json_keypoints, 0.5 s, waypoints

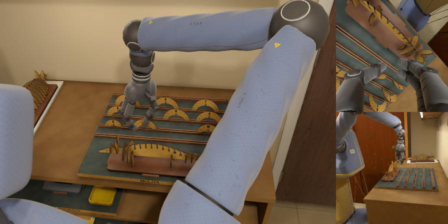R 670 -54 146, -8 11 -99, -60 79 14, 30, tips 0 -27 177, 15 26 179, -15 25 179. Base. Camera -147 -308 905, 75 14 -65, 15 -99 -4
{"arm": {"points": [679.4, -68.0, 264.4, 684.8, -74.0, 142.1, 655.1, -34.8, 149.0], "thumb": [0.0, -26.7, 177.1], "index": [15.2, 25.5, 178.6], "middle": [-15.2, 25.5, 178.7]}, "base": [0.0, 0.0, 0.000]}

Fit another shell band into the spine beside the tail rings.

{"arm": {"points": [748.6, 54.0, 235.0, 750.0, 53.3, 114.6, 730.4, 57.0, 116.0], "thumb": [0.0, -1.9, 167.9], "index": [15.2, 5.0, 172.4], "middle": [-15.2, 4.9, 172.4]}, "base": [-0.1, 0.1, 0.001]}
